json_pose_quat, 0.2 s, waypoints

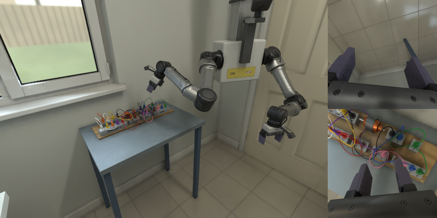R 87 -634 1029, -26 -49 -83, -88 47 -1, 45. L 449 8 766, 0 0 -100, 0 -100 0, 94. Base. Camera 1133 -692 1371, -90 12 -43, 15 99 -5
{"right": {"position": [0.087, -0.634, 1.029], "rotation": [0.248, 0.491, -0.821, 0.152], "gripper": 0.045}, "left": {"position": [0.449, 0.008, 0.766], "rotation": [0.000, -1.000, 0.000, 0.000], "gripper": 0.094}, "base": [0.000, 0.000, 0.000]}

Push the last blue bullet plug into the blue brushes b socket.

{"right": {"position": [0.100, -0.634, 1.041], "gripper": 0.077}, "left": {"position": [0.449, 0.008, 0.765]}}
